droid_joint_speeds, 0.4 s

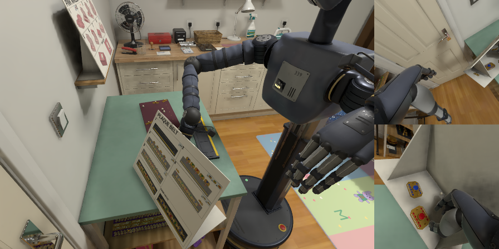R joints 71 30 -99 96 43 -46 49, 541 -26 67, 0 0 -100, 81 59 0, 15, tips 15 26 124, 15 68 125, 7 44 75, -10 40 66, -21 39 59. L joints 84 86 -46 129 88 -93 42, 400 345 427, 0 0 -100, -100 0 0, 96, tips 15 12 123, 21 -106 124, 4 -106 125, -13 -107 122, -28 -104 102. Torso joints 774. Base. Camera 729 474 718, -31 -72 -62, -93 37 3

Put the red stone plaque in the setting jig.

[-0.20, -0.09, -0.01, -0.12, -0.24, 0.09, 0.06, 0.84, 0.000, 0.000, 0.000, 0.000, 0.000, 0.000, 0.000, 0.000, 0.000, 0.000, 0.000, 0.000, 0.000, 0.000, 0.000, 0.00, -0.01, 0.00, 0.01, 0.00, -0.01, 0.01, 0.00, 0.000, 0.000, 0.000, 0.000, 0.000, 0.000, 0.000, 0.000, 0.000, 0.000, 0.000, 0.000, 0.000, 0.000, 0.000, 0.000, 0.000, 0.000, 0.000]
